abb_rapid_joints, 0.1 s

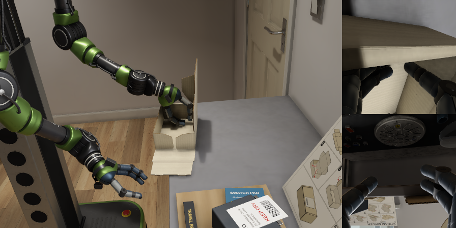R joints -51 -25 67 -66 -80 24, 308 -251 749, 83 -9 -55, 8 100 -4, 60, tips 0 -39 145, 12 38 147, -12 38 147. L joints -31 -11 79 -90 -23 -74, 476 55 806, 48 -14 -87, 88 0 48, 14, tips 0 16 146, 12 -15 146, -12 -16 147. Torso joints 763. Base. Camera 454 -1041 1423, -3 88 -47, 100 -2 -9
T_ROB_R: MoveAbsJ [-51.0,-24.8,66.7,-66.0,-80.0,23.7], vmax, fine, tool0;
T_ROB_R: g_MoveTo 59.7;
T_ROB_R: Set_thumb [0.0,-39.0,145.4];
T_ROB_R: Set_index [11.5,37.9,146.6];
T_ROB_R: Set_middle [-11.5,37.8,146.8];
T_ROB_L: MoveAbsJ [-30.7,-11.3,78.8,-89.5,-22.8,-73.9], vmax, fine, tool0;
T_ROB_L: g_MoveTo 13.8;
T_ROB_L: Set_thumb [0.0,15.7,145.7];
T_ROB_L: Set_index [11.5,-14.8,146.4];
T_ROB_L: Set_middle [-11.5,-15.6,146.7];
Set_torso [763.4];
Set_base [0.0,0.0,0.0];

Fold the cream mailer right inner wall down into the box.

T_ROB_R: MoveAbsJ [-49.8,-24.6,66.5,-66.8,-79.2,23.3], vmax, fine, tool0;
T_ROB_R: g_MoveTo 59.5;
T_ROB_R: Set_thumb [0.0,-39.3,145.5];
T_ROB_R: Set_index [11.5,38.4,146.8];
T_ROB_R: Set_middle [-11.5,37.6,146.9];
T_ROB_L: MoveAbsJ [-30.6,-11.1,77.5,-91.5,-22.5,-71.2], vmax, fine, tool0;
T_ROB_L: g_MoveTo 30.8;
T_ROB_L: Set_thumb [0.0,15.4,145.2];
T_ROB_L: Set_index [11.5,-48.5,151.3];
T_ROB_L: Set_middle [-11.5,-15.2,146.6];
Set_base [0.2,0.0,0.0];
